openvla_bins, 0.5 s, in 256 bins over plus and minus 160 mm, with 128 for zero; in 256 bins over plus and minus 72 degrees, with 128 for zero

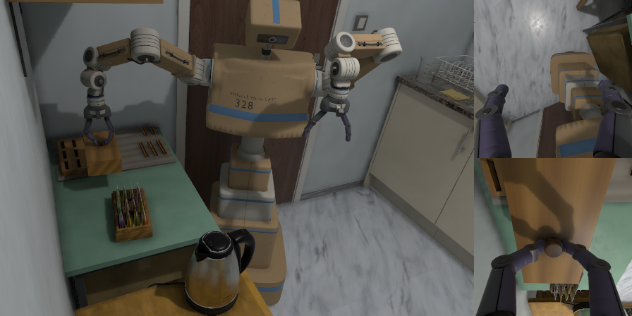R -507 -61 1415, -5 90 43, 92 -13 36, 18, tips 0 -17 145, 0 18 146. L 303 -75 1280, -10 83 54, -99 -9 -5, 126, tips 0 75 146, 0 -74 147. Base. Camera 937, 10 -83 -54

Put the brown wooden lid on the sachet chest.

170 173 56 128 130 129 7 128 128 128 128 128 128 128 128 128 128 128 128 255 128 128 128 128 128 128 128 128 128
